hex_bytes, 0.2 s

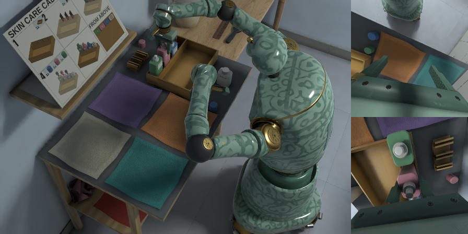R -44 1353 1430, -1 100 0, -88 -1 47, 43. L 110 1294 1018, 0 100 0, -31 0 -95, 110. Base. Camera 1481, 1 79 61, 100 -1 0

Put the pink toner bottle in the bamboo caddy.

80A7FB844800800800A9B800800800800800800000800800800
